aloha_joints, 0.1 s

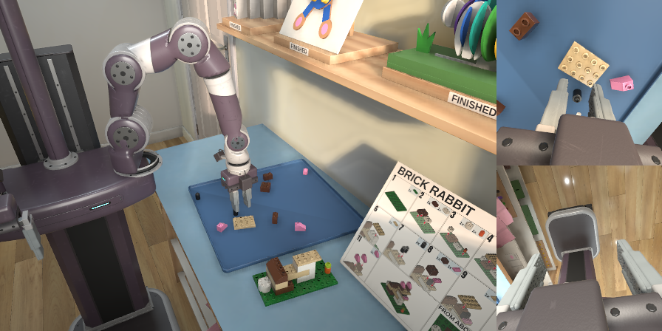R joints -18 4 6 124 0 46 18, 336 -97 260, 0 0 -100, 0 -100 0, 94. L joints 70 10 50 109 3 12 -67, 155 443 65, 1 0 -100, 10 -99 0, 30. Torso joints 677. Base. Camera 974 114 742, -78 34 -52, 43 90 -5
[1.221, 0.166, 0.873, 1.896, 0.049, 0.205, -1.169, 0.32, -0.318, 0.071, 0.106, 2.170, 0.001, 0.797, 0.318, 1.00, 0.677, 0.000, 0.000, 0.000]

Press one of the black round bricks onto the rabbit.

[1.324, 0.166, 0.902, 1.921, 0.011, 0.157, -1.392, 0.32, -0.319, 0.071, 0.106, 2.170, 0.000, 0.796, 0.319, 1.00, 0.677, 0.000, 0.000, 0.000]
